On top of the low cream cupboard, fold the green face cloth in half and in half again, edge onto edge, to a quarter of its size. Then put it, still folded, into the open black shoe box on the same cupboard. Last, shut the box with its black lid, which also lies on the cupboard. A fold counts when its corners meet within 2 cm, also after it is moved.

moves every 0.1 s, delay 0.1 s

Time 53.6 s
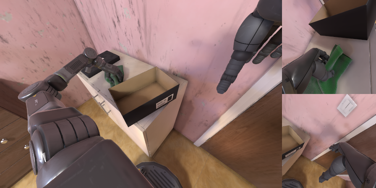C549 R541535292500600500569500573096t515488623i521606624m504606625r487607622l472604602e587497225 L442615382500600501400500510031t515474624i521428625m504429625r487434622l472432609e394566316

L477500493500521500500
L478500493500521500500
L479500493500520501500
L479500494500519501500
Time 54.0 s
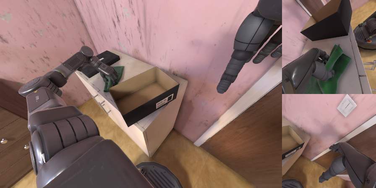C549 R541535292500600500569500573096t515488623i521606624m504606625r487607622l472604602e587497225 L434616380501600500407501537031t515474624i521428625m504429625r487434622l472432609e396562319

L480500495500518501500
L480500496499518501500
L482500496500516500500
L483500496500515500500
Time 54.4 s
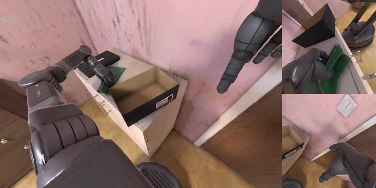C549 R541535292500600500569500573096t515488623i521606624m504606625r487607622l472604602e587497225 L426616379500600500419500559031t515475624i521428625m504429625r487434622l472432609e399557322

L485500496500513500500
L489500497500510501500
L494500498500506501500
L497500498
